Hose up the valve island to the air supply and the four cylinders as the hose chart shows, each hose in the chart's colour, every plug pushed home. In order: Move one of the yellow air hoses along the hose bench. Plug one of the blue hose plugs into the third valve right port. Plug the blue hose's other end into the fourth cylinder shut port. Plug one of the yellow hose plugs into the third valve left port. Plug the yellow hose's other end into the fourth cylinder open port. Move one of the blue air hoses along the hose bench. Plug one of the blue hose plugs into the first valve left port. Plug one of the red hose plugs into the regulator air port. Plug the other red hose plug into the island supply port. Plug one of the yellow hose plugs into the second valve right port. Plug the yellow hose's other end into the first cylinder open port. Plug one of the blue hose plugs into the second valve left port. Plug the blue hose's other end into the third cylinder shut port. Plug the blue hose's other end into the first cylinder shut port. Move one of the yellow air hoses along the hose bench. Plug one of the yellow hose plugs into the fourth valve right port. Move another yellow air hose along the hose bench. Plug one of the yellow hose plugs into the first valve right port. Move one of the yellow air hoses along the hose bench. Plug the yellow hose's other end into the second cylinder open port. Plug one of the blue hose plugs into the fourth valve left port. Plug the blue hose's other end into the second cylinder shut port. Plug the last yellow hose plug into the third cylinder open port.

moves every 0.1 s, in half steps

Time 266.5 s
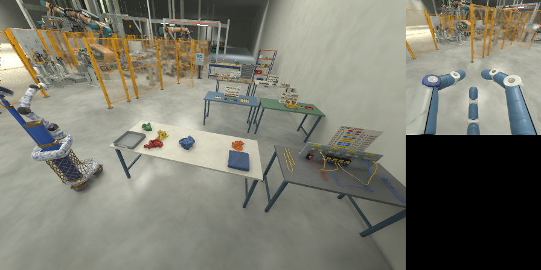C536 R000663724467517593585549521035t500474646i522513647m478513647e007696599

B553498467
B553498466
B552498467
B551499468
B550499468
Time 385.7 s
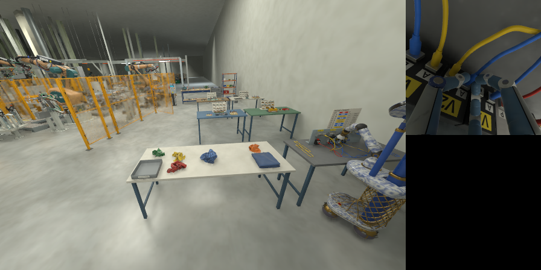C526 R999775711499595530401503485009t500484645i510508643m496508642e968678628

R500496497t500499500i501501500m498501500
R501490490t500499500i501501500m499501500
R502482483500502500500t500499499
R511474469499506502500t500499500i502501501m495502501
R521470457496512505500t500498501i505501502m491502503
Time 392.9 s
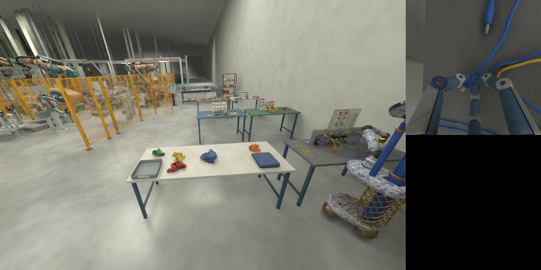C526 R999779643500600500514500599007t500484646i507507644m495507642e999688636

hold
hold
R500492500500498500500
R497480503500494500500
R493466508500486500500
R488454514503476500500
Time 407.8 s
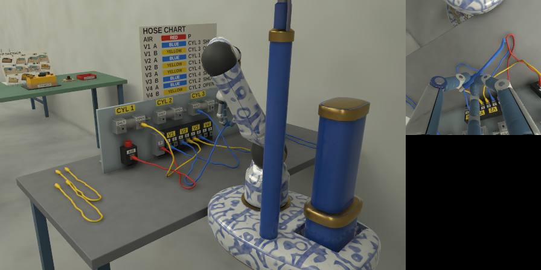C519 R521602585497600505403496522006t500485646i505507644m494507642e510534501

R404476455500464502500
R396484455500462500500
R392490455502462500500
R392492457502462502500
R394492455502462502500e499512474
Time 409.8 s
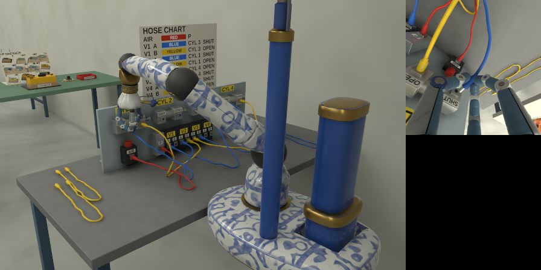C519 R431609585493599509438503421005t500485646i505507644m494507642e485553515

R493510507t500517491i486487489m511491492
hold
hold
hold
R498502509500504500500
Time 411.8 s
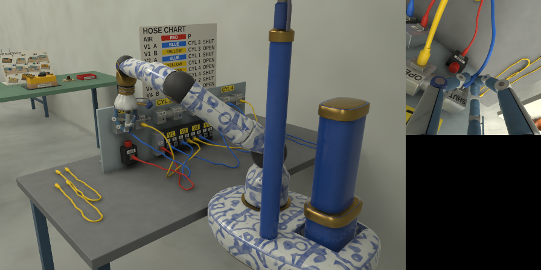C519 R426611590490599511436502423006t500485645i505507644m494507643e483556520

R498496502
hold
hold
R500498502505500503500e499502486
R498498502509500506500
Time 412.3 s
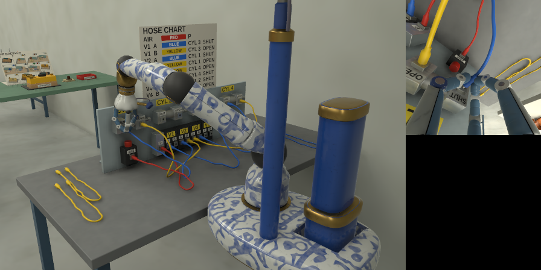C519 R426611591489599513436503423006t500485645i505507644m494508643e483556519

R496498503512498510500
R495498505512498510500
R492500510t500522487i477482480
R488498514m518485484
R489498516502500502500
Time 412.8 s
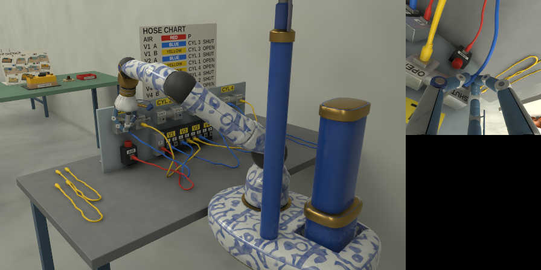C519 R424611592484597518436504423006t500485645i505507645m495508642e483555516

R488500514
Ri476482479
hold
R495500505
R500500500
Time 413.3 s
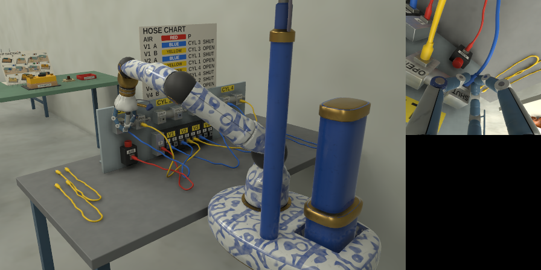C519 R424611592484597519436504423006t500485645i505507645m495508642e483555516

R500500500
R500500502
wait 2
R500500500t500513494i486490490m511491492
Rt500501499i499499499m501499499
R500498498t500499500i501500500m499500500
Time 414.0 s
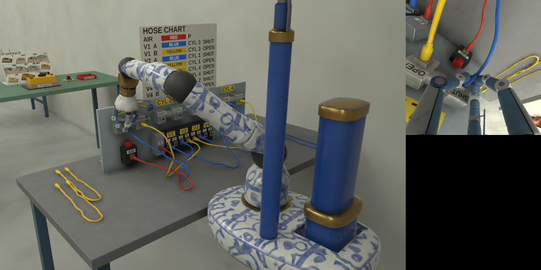C519 R424611592484597519436504423008t500484646i506508645m494508643e484554515

R502496498t500499500i501500500m499501500
R505490495t500499500i501500500m499502500
R507486493t500498500i502501500m498502500
R512482488t500492500i511505500m491504501
R515478483i513505501m489504503
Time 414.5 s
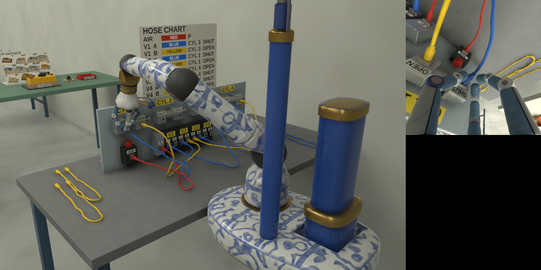C519 R426607590483597519436504423020t500478646i512511645m488511644e486552513

R517476481i512504501m489503503e512486479
R517480481e510490480
R513486483m496501501
R512492490t500499500
R507496495i501500500m498500500
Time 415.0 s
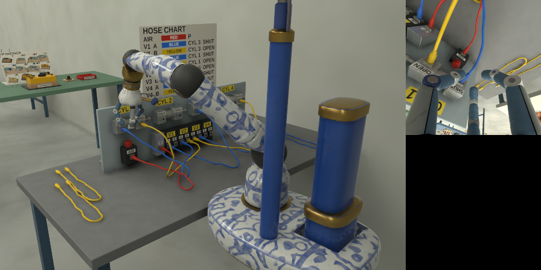C519 R430603585483597519436504423034t500474646i522513646m479513646e489549508

hold
Rm499500500
hold
B499499499
B492495494
B482490487
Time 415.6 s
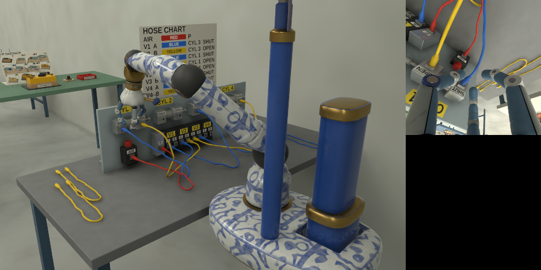C519 R433604586484597519435505424035t500474646i522513646m478513646e491549509

R506496499 B474485482
B474485482
B481489487
hold
hold
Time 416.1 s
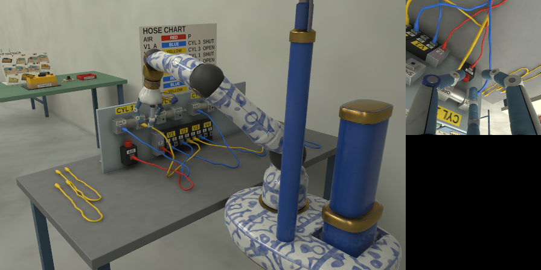C519 R448603589485597520432504427035t500474646i522513646m478513646e503549509

hold
hold
hold
hold
R495502493498508500500
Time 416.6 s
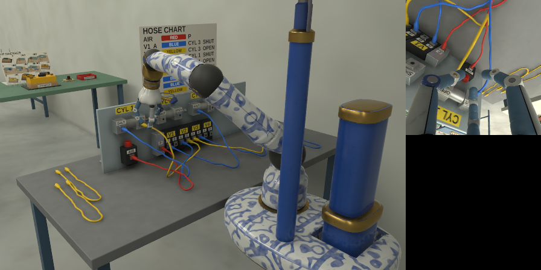C519 R448603589485597520431504427035t500474646i522513646m478513646e503549509

R489504486496518503500
R479506474493530503500
R471510463489542506500
R460518451487558507500e476532480
R452526442485572507500e469542477
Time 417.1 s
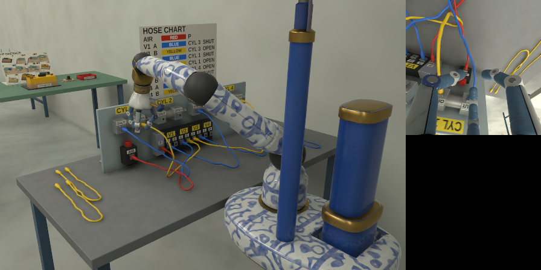C519 R440607578488598517408495461035t500474646i522513646m478513646e499554505

R450536438483578507500e470544481
R452542438483582507500e472546483
R452548438483584507500e473548485
R452554442485584505500e473548489
R455560443484586503500e475548495
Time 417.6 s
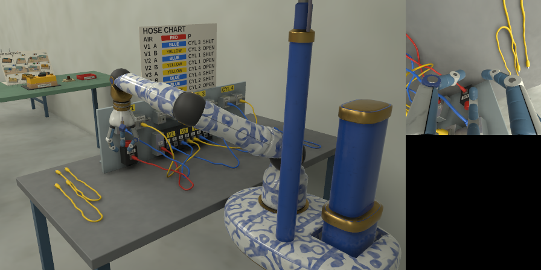C519 R426620561493599510408490539035t500474646i522513646m478513646e491567500

R455562443484586503500e479548496
R455560443486586503500e479550498
R455560445488584502500e480548502
R458560449490580500500e483546507
R460560453492574500500e482542514
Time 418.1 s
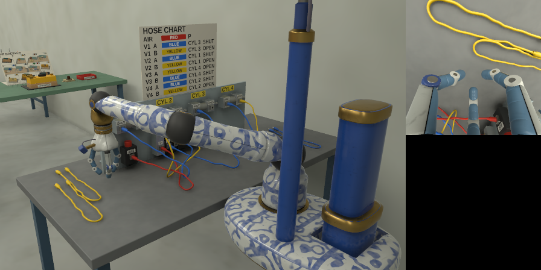C519 R415635547498600504457495590035t500474646i522513646m478513646e485581501

R466558462492562500500e488540512
R474554468494548499500
R484544481496532501500
R490534490498520500500
R495524495
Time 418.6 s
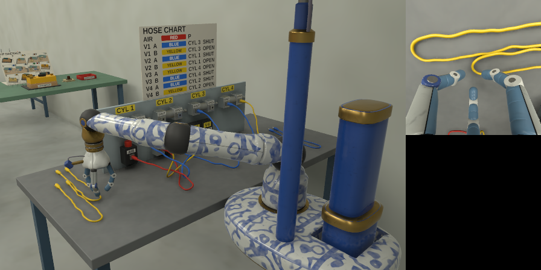C519 R409650539501600500498500600035t500474646i522513646m478513646e482590503

R498514500
R500506500
hold
hold
hold
R502506500t500504500i496497500m504498500
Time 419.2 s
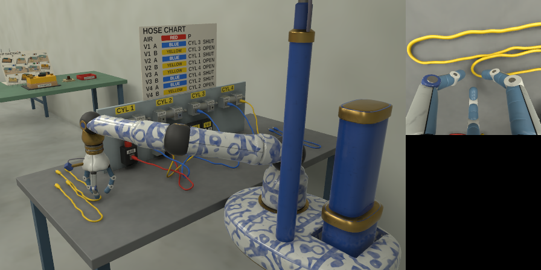C519 R409651539500600500498500600035t500474646i522513646m478513646e482590503

R504516499
R504524499
R504526499t500504500i496498500m504498500
R502522500i497498500m503498500
R502514500t500499500i499500500m500499500
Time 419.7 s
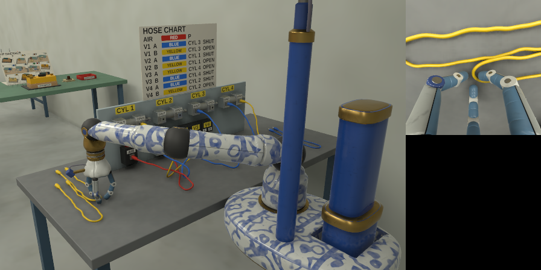C519 R410657539500600500497500600022t500480646i517509646m483510646e482592501

R500508500t500505498i492495497m508495497
Rt500513494i482490491m517490491
Rt500521490i474486483m525486483
Rt500517491i479488485m521488485
Rt500510495i487492491m514492491
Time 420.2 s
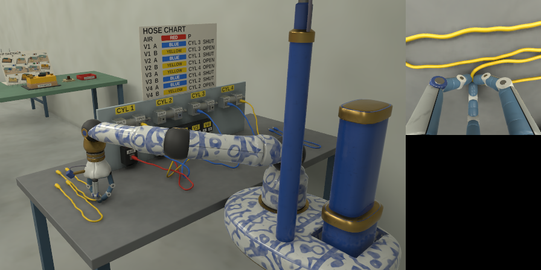C519 R410657539500600500497500600004t500488643i507505642m491505643e482593501

R500508502t500515492i482489486m520489486
R500512502t500516491i480488484m521488484
R500514502500502500500m522488484
hold
R500514502
hold
R500516502
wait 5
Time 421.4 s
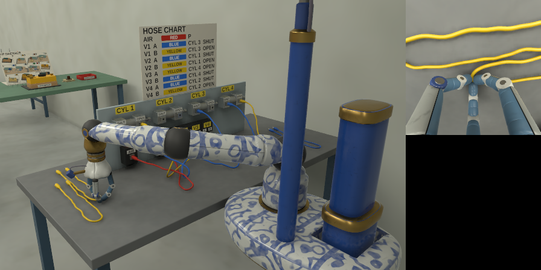C519 R410657539500600500498500600003t500489642i507505642m491505643e482593501

hold
R500514502
R500508502
R500502502
R500492502
R500484502t500516491
R500486502e502500498
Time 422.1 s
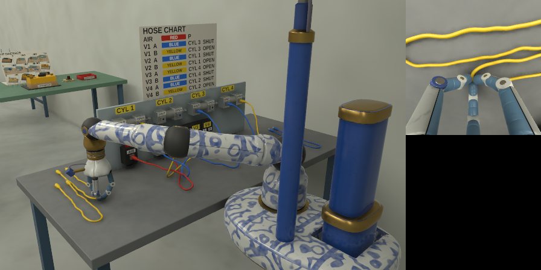C519 R410655539500600500498500600003t500489643i507505643m491505643e482592501

hold
Ri480487484
hold
R502498500
R504494497500498500500i479487483
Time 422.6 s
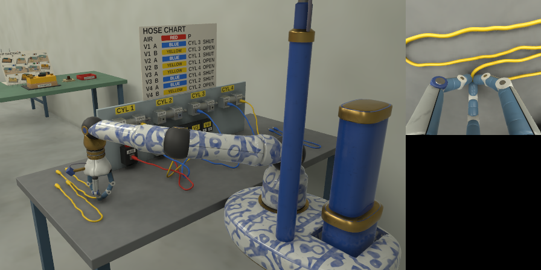C519 R410655539500600500498500600003t500489643i507505643m491504643e482592501

R509486494t500517490m522488483
R519474490500496500500
R526464487500494500500
R535452479500490500500
R542442476500488498500
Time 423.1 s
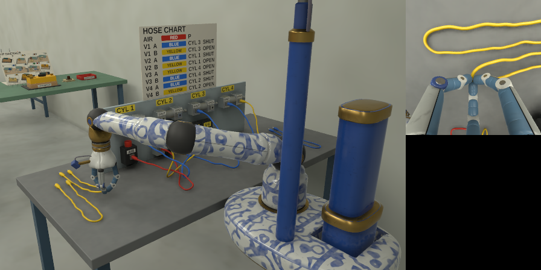C519 R415647536499600500493500600003t500489643i507505643m491504643e485585493

R546436473502488498500e528460452
R546432473502486500500e530460454
R546428473500484498500e533456461
R546426473500480498500e534454467
R544424473500476498500e537454471
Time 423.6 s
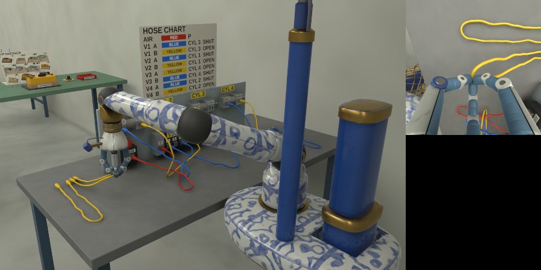C519 R429626528499600500476500597003t500489643i507505643m491504643e494573481

R543422471500472498500e538454476
R542418474502468498500
R541418472502466498500
R540416472500464498500
R535416471500462498500e538456495
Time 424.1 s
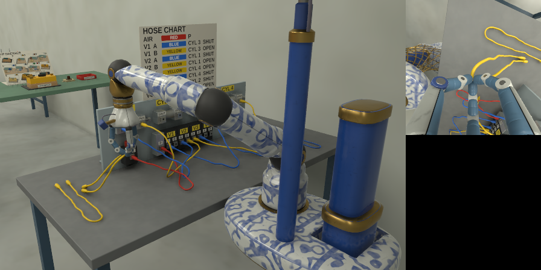C519 R439607521499600500450500587002t500490643i507504643m492503643e506559476

R529416470500462498500e533464500
R521422470500460498500t500516491e535458512
R512424469500458500500m522489484e533452524
R504426469500458500500e527456534
R496430468500456498500t500516491e514466540
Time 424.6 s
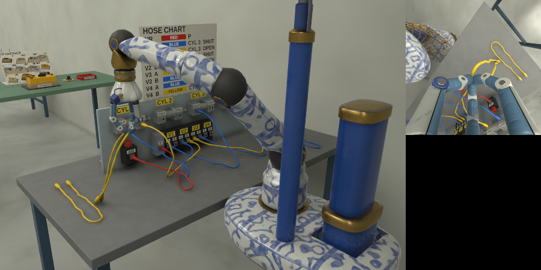C519 R444583511500600500419500558001t500491643i507504643m492502643e515547479

R492434469500458498500m523489483e501480536
R493446473500464500500i478488483e496486533
R494458479498472500500t500516490e498488531
R495470487498480500500i478487482e494494523
R497482493498488500500m524489483
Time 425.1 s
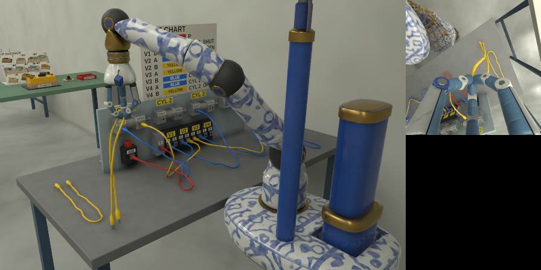C519 R443571506500600500406500534001t500491643i506504643m492502643e514543488

R499492494498494500500
Rt500517490
Rm524489482
hold
R500498500i477487482
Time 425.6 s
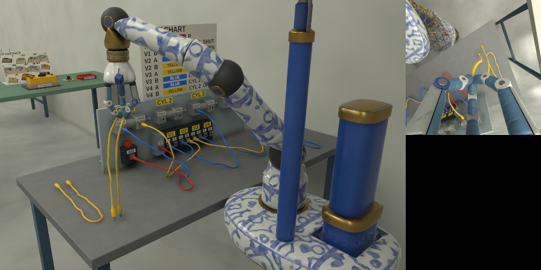C519 R443571505500600500405500532000t500491643i506504643m492502643e514543489

R500500502
R502506502t500517489
R506514501i477486481
R513524502
R517532505
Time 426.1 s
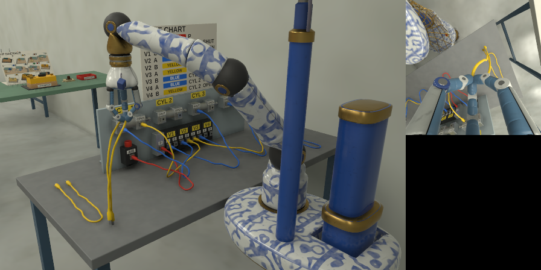C519 R444575506500600499405500532000t500491644i506504644m492502643e517542487

R525542512
R534548516
R543548522
R548548528e548482483
R555550534502500500500e548482487
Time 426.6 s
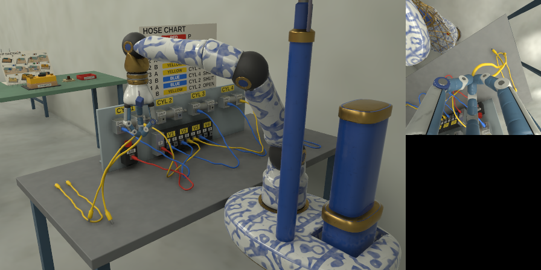C519 R455589512500600499405500532000t500491644i506504644m492502643e528537481

R558552540e548480495
R559556542e543482500
R556562540e536486499
R552568537
R550572537
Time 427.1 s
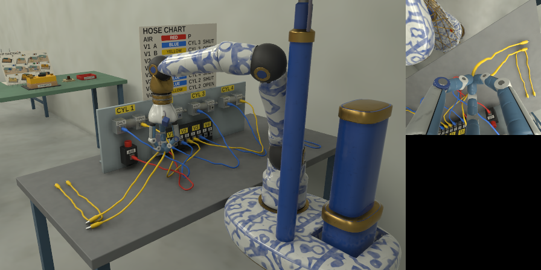C519 R470606522500600499405500532000t500491644i507503644m492502643e539532482

R546576536
R545578534
R540580531e494502501
R536582528
R529582523
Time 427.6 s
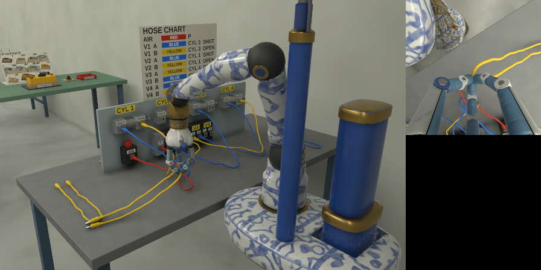C519 R481629531500600499405501532000t500491644i507503644m492501643e539532484

R526582519
R523580514
R516574511e460514505
R512566510e458518504
R509556506
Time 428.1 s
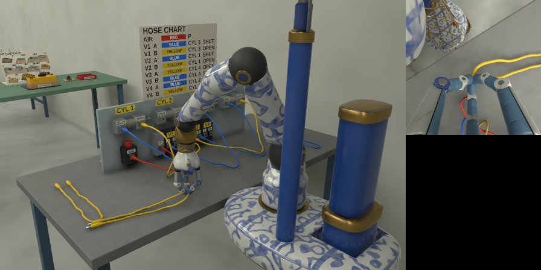C519 R486650534501600500405501532000t500491644i507503644m492501643e528535487

R505542503
R502528502
R502518500
R500510500t500518489
hold
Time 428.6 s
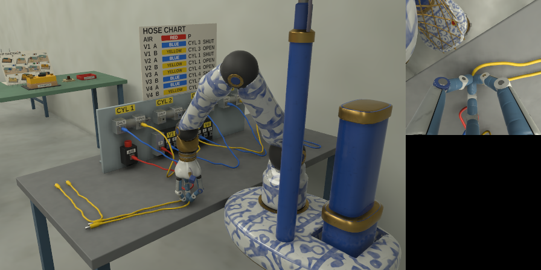C519 R487656535500600500405500532000t500491644i507503644m493501643e523537488

hold
R500500500m524489482
Ri476487481
Rt500517489i477488482m523490483
Rt500506495i489495491m511497492
Rt500488501i508506500m492508501
Rt500479502i519512502m481514503
Rt500477504i520513503m479515504
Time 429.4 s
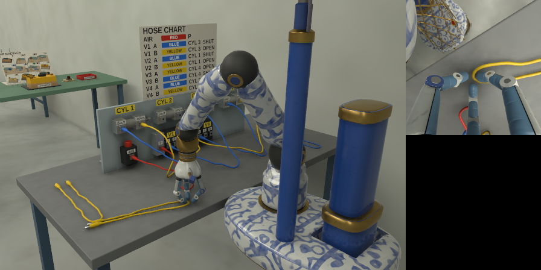C519 R487656535500600500405500532028t500476645i518510645m482510645e523537488

Rt500487502i514508503m486509503
Rt500496501i505503501m495503501
hold
Rt500501500
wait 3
R500498500
R500494500
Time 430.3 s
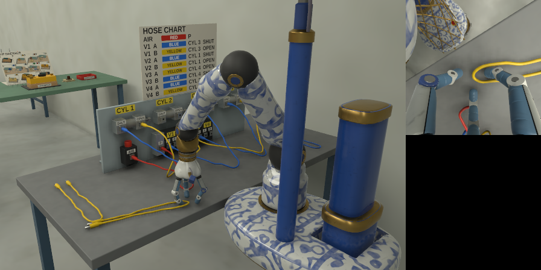C519 R487656535500600500405500532046t500469647i527515647m473516647e523537488

R500486500
R500476500
R500466500
R500456500e531486490
R500448500
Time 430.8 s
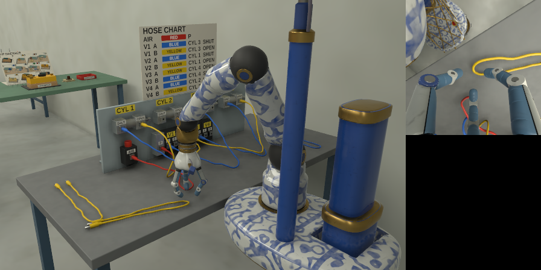C519 R487647535500600500405500532046t500469647i527515647m473516647e529534487

R500444500
R500450500
R500474500
R500492500
hold
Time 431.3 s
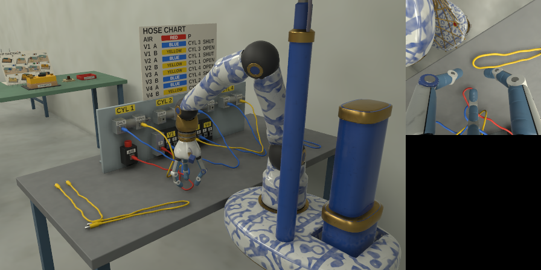C519 R487638535500600500405500532046t500469647i527515647m473516647e536531487

hold
R491500498500492500500t500504500i496498500m504498500
R480502492500482500500t500504499i496498499m504497499
R468502484500468500500t500512496i486492494m514492494
R455502476500452500500t500502499i498499499m502499499e480508502
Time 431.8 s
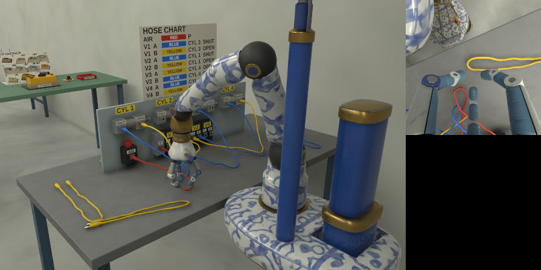C519 R483639533500600500402500519033t500475645i521512645m479512645e534532488

R439504469498436500500t500508497i490494496m510494496e472512501
R425506461498424502500t500496502i505503503m495503503e464514505
R419506458500416502500t500502500i497498500m503498500e462516503
R416506455500412502500t500495502i506503503m494504503e458522504
R416506455498412502500e456526504
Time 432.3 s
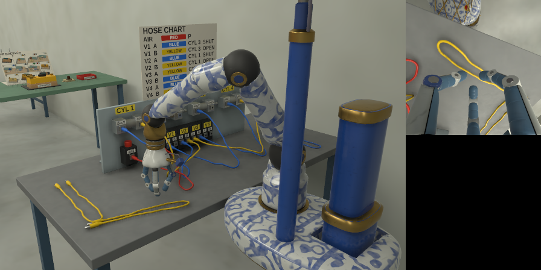C519 R460640521501600500419501442030t500476646i519511646m481511646e524537488

R414506455498410502500e454528505
R414506455498410502500t500499501e452530505
R414506455498410502500i501501500e451534507
R414506455498412502500e451536509
R414506455498410502500e449542510
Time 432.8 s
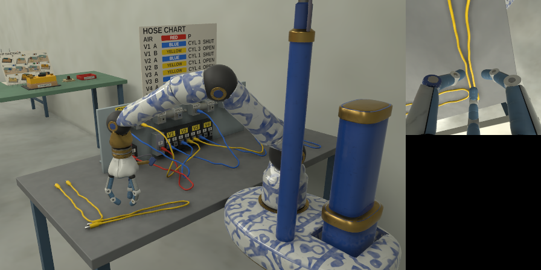C519 R437642508501600500490501400036t500474647i522513646m478513647e510546489

R418508456498414502500e451546511
R423512460498420502500e454548513
R435518468498434502500e457548510
R448524475498448502500e465544509
R466526482499464504500e476532504
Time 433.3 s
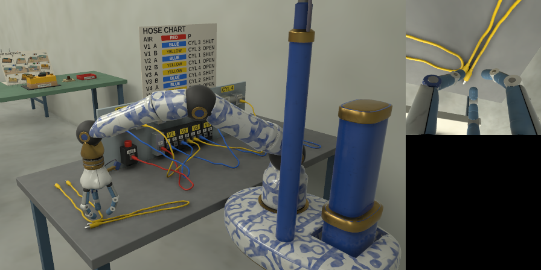C519 R419647499501600501551500414036t500474647i523513646m478513647e497560492

R480524490498478502500
R491520496
R498516500
hold
hold
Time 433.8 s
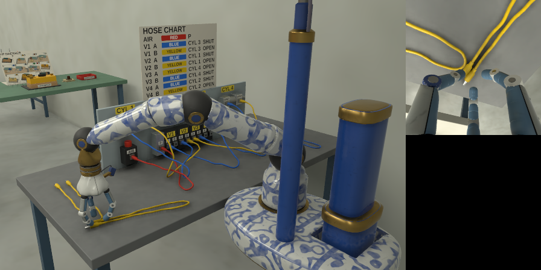C519 R417651498501600500556500417036t500474647i523513646m478513647e494564493

R500500500
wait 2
R503502493500502500500
R504506487500506500500
R505508483500508500500
R507512482500508500500
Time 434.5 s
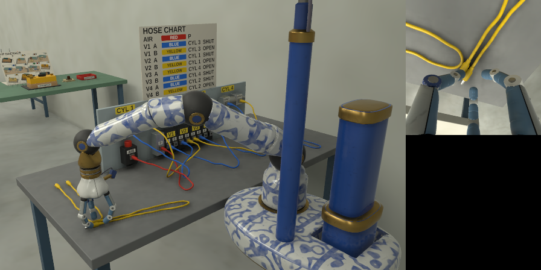C519 R418652496500600500553500415036t500474647i523513646m478513647e495564491

R504514489
R501514496
R500514500
R500516500
R502518500t500497501
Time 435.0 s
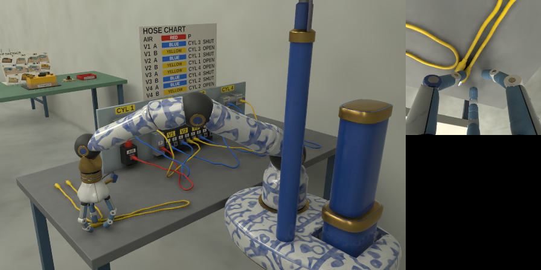C519 R418654495500600500551500414034t500477645i523513646m478513647e495565490

R502520500
Rt500496502
hold
Rt500495503
hold
R502514498t500494504
